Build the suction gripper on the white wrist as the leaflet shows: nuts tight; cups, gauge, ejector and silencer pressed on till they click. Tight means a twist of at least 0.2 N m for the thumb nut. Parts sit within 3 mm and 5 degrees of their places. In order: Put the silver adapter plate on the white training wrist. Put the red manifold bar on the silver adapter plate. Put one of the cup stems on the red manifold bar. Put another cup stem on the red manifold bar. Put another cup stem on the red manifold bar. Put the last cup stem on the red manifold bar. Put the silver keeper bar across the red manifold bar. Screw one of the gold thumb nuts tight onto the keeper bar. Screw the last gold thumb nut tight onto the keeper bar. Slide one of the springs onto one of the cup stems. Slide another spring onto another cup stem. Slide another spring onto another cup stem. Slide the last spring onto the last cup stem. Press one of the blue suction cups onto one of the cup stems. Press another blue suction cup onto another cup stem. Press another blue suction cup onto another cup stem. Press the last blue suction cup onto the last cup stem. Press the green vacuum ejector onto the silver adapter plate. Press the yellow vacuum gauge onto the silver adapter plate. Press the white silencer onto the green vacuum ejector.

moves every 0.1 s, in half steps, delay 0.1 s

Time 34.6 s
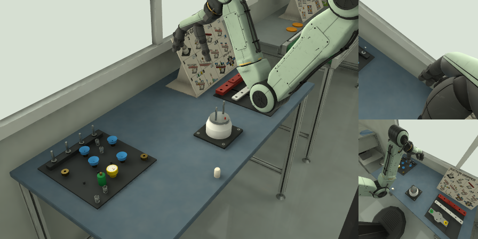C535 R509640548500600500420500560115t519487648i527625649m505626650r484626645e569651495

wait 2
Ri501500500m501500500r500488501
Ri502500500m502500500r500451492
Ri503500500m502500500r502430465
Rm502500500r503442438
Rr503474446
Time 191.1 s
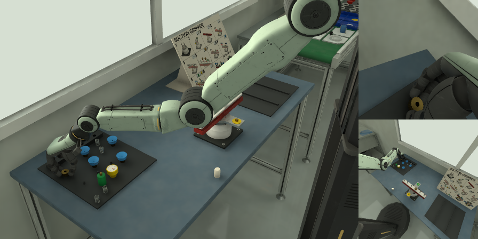C535 R397726487500600500402500520019t520538648i531576649m508576649r487548578e511651476

R500496500t501508498i499496499m500497499r500500496
R503480500t501509498i499495499m500496499r500500497
R508460503r500500497
R523448514500498500500i499494499m500495499r500501497
R540444524t501511497i499493498m500494498r500501497
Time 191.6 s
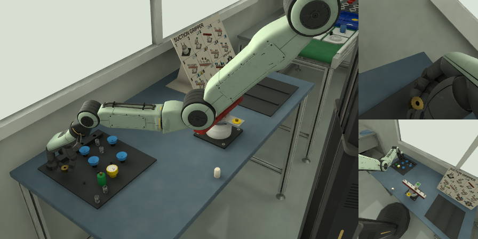C535 R400718489500600500402500520018t520538648i530575650m508576650r487549573e515654476

R557448535500496500500t501513496i499492497m500493497r500501497
R573454543t501515495i499492497m500492497r500501497
R582462547499496499500
R585466550500494497500r500501498
R585468550500494497500t502515496r500502499
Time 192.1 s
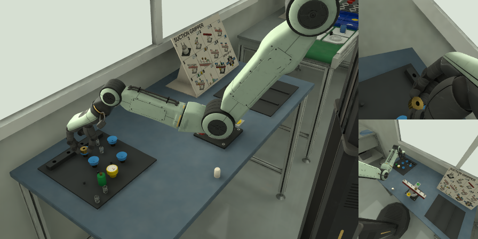C535 R419706500499600500401499516017t519539648i531574649m508575649r487550568e533665479

R586470549500494497500
R588470551500494497500
R585470550499496499500
R585470550497496497500
R588472551499494496500
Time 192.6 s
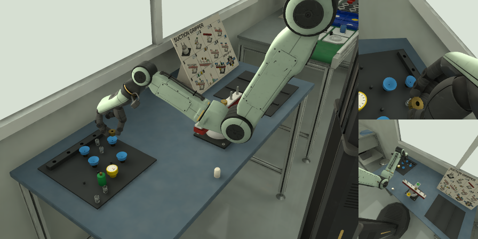C535 R443697513499600500401499511017t519539648i531574649m508575649r487552568e547670482

R588474551500494497500
R585474550500494497500
R585474550500494497500
R588476551
R588476551499496499500
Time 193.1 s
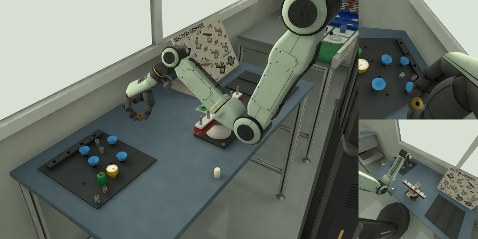C535 R467690527499600500400499506017t519538648i531574649m508575649r487552568e558673483

R586478552499494499500
R579480547500494497500
R570482542500496497500
R556486533500498497500
R541490525500498497500
